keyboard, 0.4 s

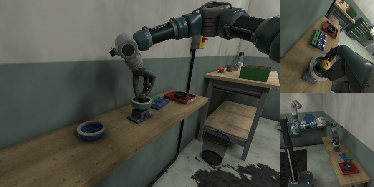R 16 195 609, 1 100 1, 71 -1 71, 34, tips 15 22 124, 24 71 125, 5 70 125, -10 43 56, -22 42 51. Base. Camera 1165, 2 31 95, 100 -5 0

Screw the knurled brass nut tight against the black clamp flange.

> f1 w2 q46 z3 index 0 2 0 middle 1 2 0 ring 0 -3 6 little 0 -1 3
